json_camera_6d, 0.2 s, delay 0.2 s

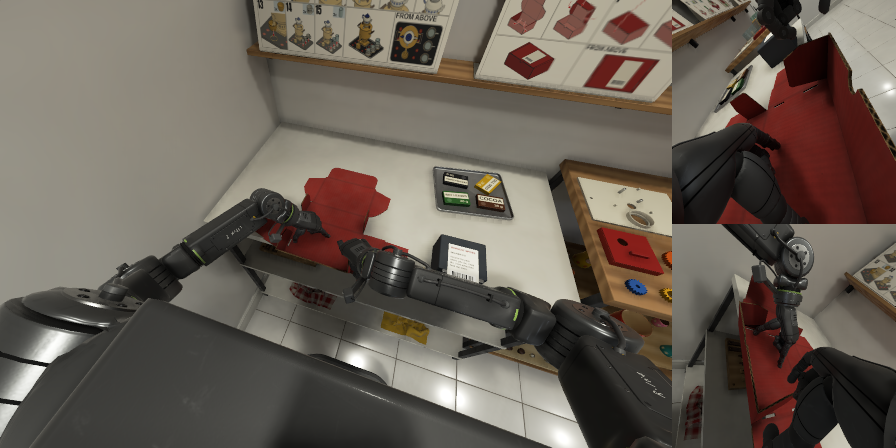R 32 101 605, -5 49 87, -46 -79 41, 33, tips 13 7 94, 13 67 91, 5 37 63, -8 34 56, -18 33 50. L -75 44 737, -1 57 82, -98 15 -11, 63, tips 13 12 102, 13 -91 103, 6 -36 62, -8 -34 55, -18 -33 50. Base. Head 18 55. Camera 1419, 0 -57 -82
{"right": {"position": [0.032, 0.101, 0.605], "rotation": [-0.887, 0.379, -0.265, -0.459, -0.787, 0.411], "gripper": 0.033, "thumb": [0.013, 0.007, 0.094], "index": [0.013, 0.067, 0.091], "middle": [0.005, 0.037, 0.063], "ring": [-0.008, 0.034, 0.056], "little": [-0.018, 0.033, 0.050]}, "left": {"position": [-0.075, 0.044, 0.737], "rotation": [0.181, 0.811, -0.556, -0.984, 0.146, -0.107], "gripper": 0.063, "thumb": [0.013, 0.012, 0.102], "index": [0.013, -0.091, 0.103], "middle": [0.006, -0.036, 0.062], "ring": [-0.008, -0.034, 0.055], "little": [-0.018, -0.033, 0.050]}, "base": [0.000, 0.000, 0.000], "head": [0.314, 0.960]}

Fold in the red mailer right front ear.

{"right": {"position": [-0.009, 0.098, 0.606], "rotation": [-0.901, 0.354, -0.249, -0.402, -0.899, 0.175], "gripper": 0.027, "thumb": [0.013, 0.011, 0.092], "index": [0.013, 0.066, 0.091], "middle": [0.005, 0.037, 0.062], "ring": [-0.008, 0.034, 0.055], "little": [-0.018, 0.033, 0.051]}, "left": {"position": [-0.074, 0.049, 0.742], "rotation": [0.181, 0.809, -0.560, -0.984, 0.151, -0.099], "gripper": 0.049, "thumb": [0.013, 0.006, 0.103], "index": [0.014, -0.090, 0.103], "middle": [0.006, -0.036, 0.063], "ring": [-0.008, -0.034, 0.055], "little": [-0.018, -0.033, 0.049]}, "base": [0.000, 0.000, 0.000], "head": [0.313, 0.960]}
